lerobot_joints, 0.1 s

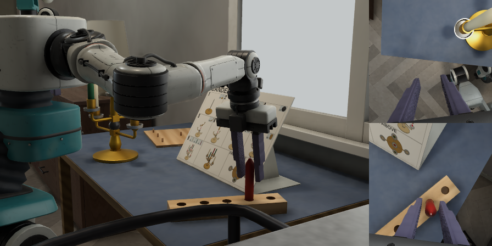R joints 107 120 -103 121 -97 84 2, 269 -532 93, 20 0 -98, -2 -100 0, 36. L joints 106 71 -85 124 -74 104 -134, 347 302 218, 0 0 -100, -15 -99 0, 44. Torso joints 262. Base. Camera -581 -980 401, 78 59 -19, 60 -80 0
{"right_j1.pos": 106.7, "right_j2.pos": 120.2, "right_j3.pos": -103.5, "right_j4.pos": 120.9, "right_j5.pos": -97.1, "right_j6.pos": 83.7, "right_j7.pos": 2.3, "right_grip.pos": 28, "left_j1.pos": 105.5, "left_j2.pos": 71.1, "left_j3.pos": -84.5, "left_j4.pos": 123.6, "left_j5.pos": -74.2, "left_j6.pos": 103.8, "left_j7.pos": -134.1, "left_grip.pos": 35, "t1.pos": 261.6, "forward.pos": 0.0, "left.pos": 0.0, "turn_left.pos": 0.0}

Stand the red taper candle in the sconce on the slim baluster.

{"right_j1.pos": 106.2, "right_j2.pos": 120.3, "right_j3.pos": -104.4, "right_j4.pos": 120.8, "right_j5.pos": -97.6, "right_j6.pos": 82.5, "right_j7.pos": 2.3, "right_grip.pos": 0, "left_j1.pos": 105.5, "left_j2.pos": 71.1, "left_j3.pos": -84.5, "left_j4.pos": 123.6, "left_j5.pos": -74.2, "left_j6.pos": 103.8, "left_j7.pos": -134.1, "left_grip.pos": 35, "t1.pos": 261.6, "forward.pos": 0.1, "left.pos": 0.0, "turn_left.pos": 0.0}
